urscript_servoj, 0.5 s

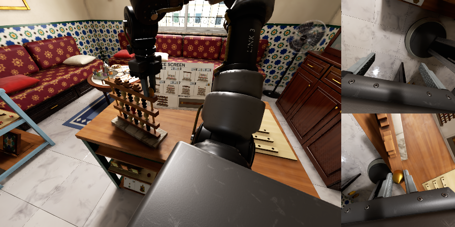R joints -5 137 26 125 -70 46 -28, 355 -399 1062, 0 0 -100, -8 -100 0, 27. L joints 140 8 -122 129 -42 25 130, 377 87 932, 0 0 -100, -97 -22 0, 110. Torso joints 590. Base. Head -62 40. Camera 92 -76 1296, 36 -68 -64, -88 -47 0
servoj([-0.0895, 2.3885, 0.4623, 2.1876, -1.2255, 0.8032, -0.4877]) # right
rq_move(192) # right
servoj([2.4416, 0.1399, -2.1369, 2.2496, -0.7282, 0.4406, 2.2747]) # left
rq_move(0) # left
set_torso([0.590])
set_base([0.000, 0.000, 0.0000])
set_head([-1.0769, 0.6965])

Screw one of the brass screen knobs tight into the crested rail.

servoj([-0.0879, 2.3742, 0.4824, 2.2000, -1.2379, 0.8003, 0.6282]) # right
rq_move(213) # right
servoj([2.4432, 0.1423, -2.1363, 2.2541, -0.7278, 0.4388, 2.2763]) # left
set_base([0.000, 0.000, -0.0001])
set_head([-1.0757, 0.6967])
